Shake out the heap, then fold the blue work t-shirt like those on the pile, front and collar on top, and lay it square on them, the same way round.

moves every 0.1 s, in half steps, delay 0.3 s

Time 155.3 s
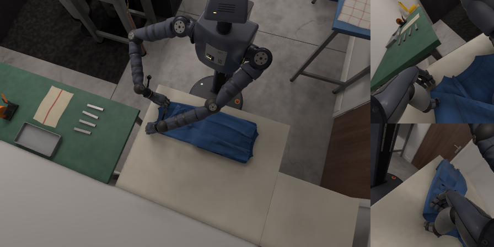C574 R431845382512599496594487470038t515520624i521573626m504574625r487574621l472576609e397773462 L417846334503600499598497479038t515479624i521427625m504427625r487426622l472425609e512776349

Lt502500501
L500508498
R500508500500500500500
hold
hold
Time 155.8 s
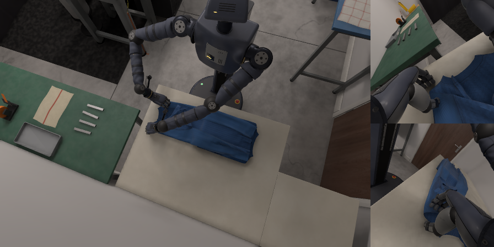C574 R431846382512599495594488470038t515520624i521573626m504574625r487574621l472576609e397774461 L417846334503600499598497479038t514480624i521427625m504427625r487426622l472425609e510776351

Rt500503501i500495500m500496500r500496500l500497500 Lt501495500i500504500m500504500r500505500l500504500
R502508499502500500500t500504501i500494500m500495500l500496500 Lm500505500l500505500
R502510499501500502500t500505500i500494500m500495500r500496500l500496500 Lt501494500i500504500m500505500r500506500l500505500
Rt500506500i500494500m500495500r500496500l500495500 L502508499t501494500i500504500m500505500r500506500l500505500
